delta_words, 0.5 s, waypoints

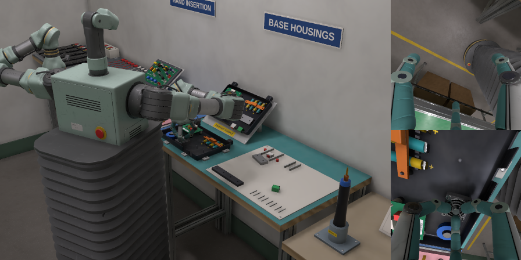R -75 908 1785, 0 100 2, -93 1 -38, 20, tips 0 -18 132, 16 10 132, -15 8 133. L -608 670 1815, 0 100 0, 100 0 9, 142, tips 0 82 147, 71 -41 147, -71 -41 147. Base. Camera 1711, -1 44 90, 100 2 0

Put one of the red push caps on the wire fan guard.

R up 45 open 2t500499500i500500500m498501500 L right 0 B500500500
